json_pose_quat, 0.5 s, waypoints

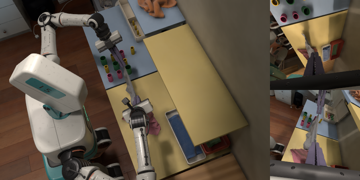R 391 13 256, 19 71 -68, 96 0 27, 3. L 392 227 258, 22 -55 -81, 96 0 27, 3. Base. Camera 267 -600 1515, 9 46 -88, 93 -35 -9
{"right": {"position": [0.391, 0.013, 0.256], "rotation": [0.181, -0.609, -0.683, -0.360], "gripper": 0.003}, "left": {"position": [0.392, 0.227, 0.258], "rotation": [0.292, 0.700, 0.643, -0.110], "gripper": 0.003}, "base": [0.000, 0.000, 0.000]}

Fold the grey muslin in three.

{"right": {"position": [0.404, 0.011, 0.255], "rotation": [0.096, -0.562, -0.701, -0.427], "gripper": 0.000}, "left": {"position": [0.404, 0.227, 0.258], "rotation": [0.400, 0.703, 0.584, -0.062], "gripper": 0.006}}
